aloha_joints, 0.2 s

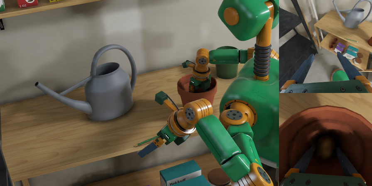R joints 41 60 -46 88 -118 82 43, 392 -336 57, 13 -7 -99, -41 -91 1, 70. L joints 96 124 -46 144 -61 78 20, 268 270 327, 66 -15 -73, -15 -99 6, 80. Torso joints 881. Camera -239 1122 1110, 45 -72 -53, -87 -48 -9
[1.680, 2.169, -0.810, 2.510, -1.059, 1.362, 0.355, 1.00, 0.724, 1.056, -0.811, 1.528, -2.060, 1.433, 0.759, 0.87, 0.881]

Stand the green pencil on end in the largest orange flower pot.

[1.681, 2.169, -0.810, 2.510, -1.059, 1.362, 0.354, 1.00, 0.824, 1.097, -0.772, 1.595, -1.996, 1.577, 0.748, 0.87, 0.881]
